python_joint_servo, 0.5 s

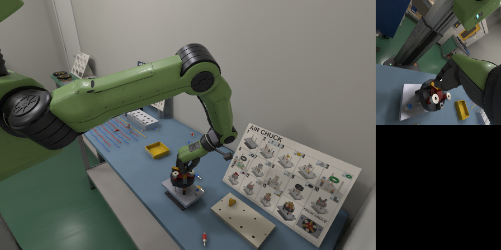R joints -59 137 88 67 13, 398 -315 170, 6 23 -97, -69 72 13, 0, tips 14 43 124, 18 52 126, 7 44 69, -10 40 61. Torso joints 781. Base. Camera -98 -631 678, 75 47 -47, 54 -84 3
arm.servo_j([-1.029, 2.398, 1.544, 1.174, 0.220])
arm.gripper.move(0.000)
arm.move_thumb(0.014, 0.043, 0.124)
arm.move_index(0.018, 0.052, 0.126)
arm.move_middle(0.007, 0.044, 0.069)
arm.move_ring(-0.010, 0.040, 0.061)
torso.move(0.781)
base.move(0.000, 0.000, 0.000)

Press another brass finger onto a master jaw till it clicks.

arm.servo_j([-1.056, 2.410, 1.553, 1.118, 0.210])
arm.move_thumb(0.015, 0.048, 0.121)
arm.move_index(0.018, 0.046, 0.124)
arm.move_middle(0.006, 0.044, 0.068)
arm.move_ring(-0.010, 0.042, 0.060)
torso.move(0.783)
